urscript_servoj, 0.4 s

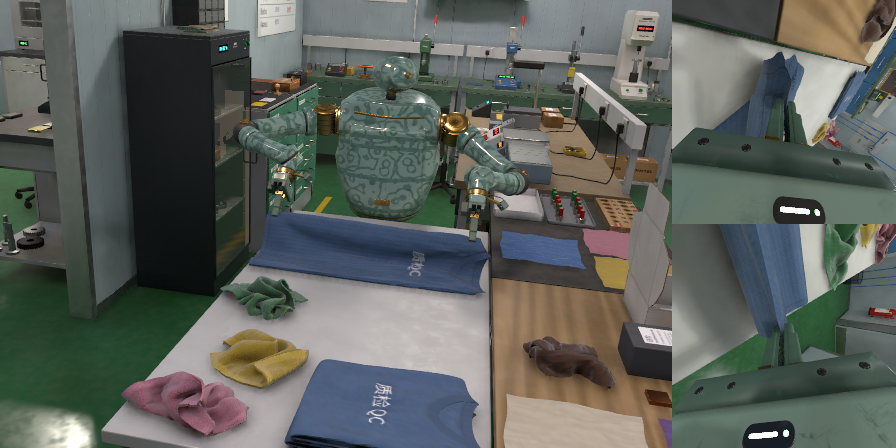R joints 87 63 -85 114 -159 74 -44, 602 -305 913, 70 -3 -72, 71 -4 70, 4. L joints 59 49 -43 100 65 -81 -32, 656 310 914, 70 -4 -72, 72 -3 70, 4. Torso joints 251. Base. Camera 2539 157 1599, -93 -13 -34, -15 99 5
servoj([1.5255, 1.0946, -1.4881, 1.9959, -2.7834, 1.2839, -0.7706]) # right
rq_move(246) # right
servoj([1.0378, 0.8569, -0.7505, 1.7470, 1.1269, -1.4105, -0.5580]) # left
rq_move(246) # left
set_torso([0.251])
set_base([0.000, 0.000, 0.0000])

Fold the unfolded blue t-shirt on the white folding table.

servoj([1.5095, 1.1052, -1.5059, 2.0191, -2.7446, 1.3180, -0.7917]) # right
rq_move(255) # right
servoj([1.0171, 0.8753, -0.7711, 1.7592, 1.1905, -1.4624, -0.5366]) # left
rq_move(253) # left
set_base([0.000, 0.000, -0.0001])
